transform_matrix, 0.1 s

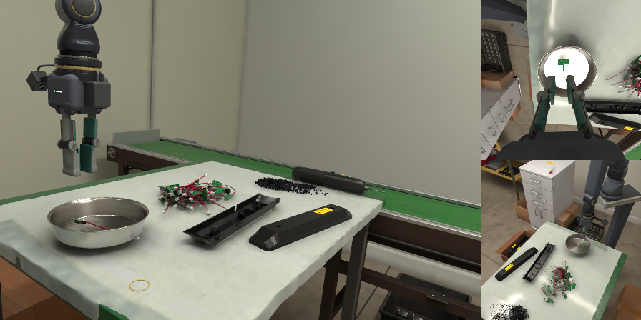R 323 139 119, 0 -1 -100, 64 77 -1, 19. Camera 407 -451 261, 27 94 -21, 96 -26 8
matrix: -0.769 0.639 -0.004 0.323 0.639 0.769 -0.007 0.139 -0.001 -0.007 -1.000 0.119; gripper: 0.019

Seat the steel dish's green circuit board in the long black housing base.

matrix: -0.740 0.672 -0.001 0.316 0.672 0.740 0.002 0.145 0.002 0.001 -1.000 0.094
